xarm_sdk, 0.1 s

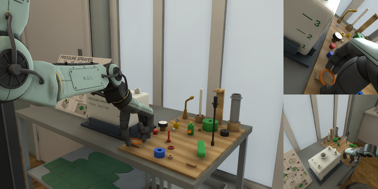R 220 314 36, 0 0 -100, 68 74 0, 39, tips 20 26 149, 30 84 150, 8 83 149, -13 48 79. Base. Camera 301 -458 385, -7 97 -24, 100 7 -1
arm.set_servo_cartesian([219.6, 313.7, 35.6, 179.9, -0.1, 137.5])
arm.set_gripper_position(286)
arm.move_thumb(19.5, 25.6, 148.7)
arm.move_index(30.4, 83.8, 149.8)
arm.move_middle(8.2, 83.0, 149.5)
arm.move_ring(-13.4, 48.3, 79.2)
base.move(0.0, 0.0, 0.0)

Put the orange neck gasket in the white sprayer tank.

arm.set_servo_cartesian([218.4, 316.7, 64.5, 179.9, -0.1, 138.0])
arm.set_gripper_position(172)
arm.move_thumb(19.5, 30.6, 147.7)
arm.move_index(30.4, 81.2, 150.0)
arm.move_middle(8.2, 82.0, 149.5)
arm.move_ring(-13.4, 48.2, 75.9)
